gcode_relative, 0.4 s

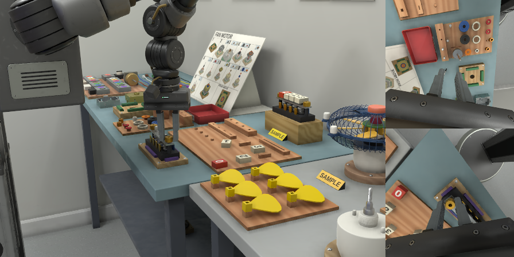R 338 -82 926, 0 0 -100, -91 41 0, 24. L 450 350 1073, 0 0 -100, -95 31 0, 24. Base. Camera 69 -1175 1274, 28 92 -28, 95 -30 -3

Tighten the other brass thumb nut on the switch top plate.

T1 G91 G1 X-0.6 Y0.6 Z9.9 A0.0 B0.0 C13.6 S23.8
